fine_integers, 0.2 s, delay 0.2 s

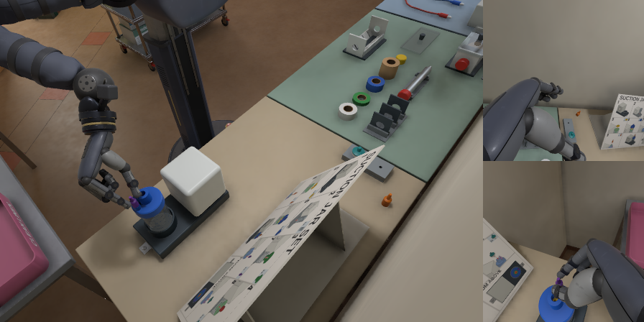R 411 -557 184, 64 3 -77, 5 -100 0, 5, tips 15 30 125, 16 56 127, 6 44 66, -10 42 59, -21 41 53. L 606 97 376, 4 -81 -59, -100 -8 4, 96, tips 15 12 123, 21 -106 124, 4 -106 125, -13 -107 122, -28 -104 102. Camera 809 -628 683, -44 43 -79, 77 63 -9
41061,-55686,18367,-29345,-647,-10630,536,1532,2960,12456,1626,5627,12684,636,4365,6627,-991,4180,5904,-2136,4082,5349,60570,9700,37586,17371,-15732,8418,9600,1503,1196,12310,2112,-10563,12425,396,-10616,12531,-1257,-10692,12153,-2814,-10436,10223

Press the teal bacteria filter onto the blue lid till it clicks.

41082,-55679,18391,-29346,-653,-10642,1757,1519,2453,12462,1563,6927,12505,641,4350,7231,-987,4174,6204,-2155,4055,5629,60565,9703,37601,17363,-15736,8420,9600,1502,1195,12310,2112,-10563,12425,396,-10616,12531,-1257,-10692,12153,-2814,-10436,10223
